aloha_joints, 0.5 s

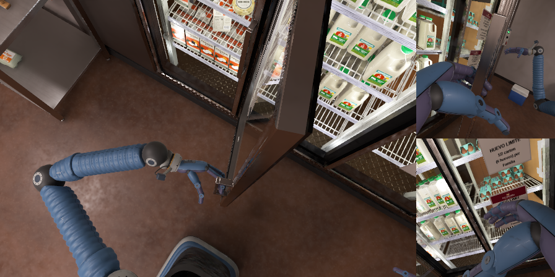R joints 38 45 24 115 75 -89 63, 639 -494 1159, 33 82 -47, 93 -38 0, 116, tips 15 -27 139, 23 111 142, 6 111 142, -11 112 137. L joints 54 70 -29 132 130 -45 31, 469 163 1133, -43 -80 -42, -82 54 -19, 63, tips 15 -2 143, 23 -81 142, 6 -80 142, -11 -79 138. Torso joints 271. Camera 380 122 2298, 21 13 -97, 52 -85 0
[0.939, 1.216, -0.508, 2.301, 2.272, -0.777, 0.543, 0.55, 0.015, -0.002, 0.143, 0.023, -0.081, 0.142, 0.006, -0.080, 0.142, -0.011, -0.079, 0.138, 0.669, 0.780, 0.419, 2.007, 1.305, -1.560, 1.107, 1.00, 0.015, -0.027, 0.139, 0.023, 0.111, 0.142, 0.006, 0.111, 0.142, -0.011, 0.112, 0.137, 0.271]

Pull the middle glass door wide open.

[0.673, 1.329, -0.251, 2.161, 2.641, -1.058, 0.144, 0.50, 0.015, -0.002, 0.143, 0.023, -0.072, 0.142, 0.006, -0.080, 0.142, -0.011, -0.080, 0.138, 0.667, 0.780, 0.417, 2.006, 1.303, -1.559, 1.105, 1.00, 0.015, -0.027, 0.139, 0.023, 0.111, 0.142, 0.006, 0.111, 0.142, -0.011, 0.111, 0.137, 0.272]
